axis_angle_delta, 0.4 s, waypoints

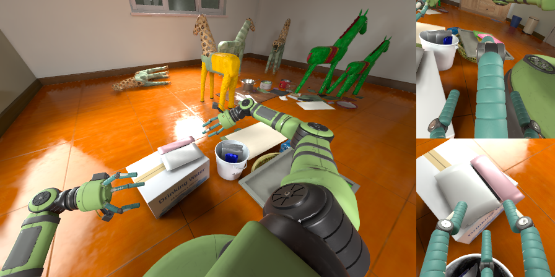R 534 -444 283, 56 60 -57, 83 -38 41, 56. L 438 -67 303, -49 -87 -6, -65 32 69, 90. Head -43 39. Camera 112 -58 703, 56 -53 -63, -68 -73 0

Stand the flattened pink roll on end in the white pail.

right position: 2.4 0.1 -2.6; rotation: 0.50 -0.56 -0.65 4.7; gripper: 6.0
left position: 0.0 0.0 0.0
head: 0.0 0.1
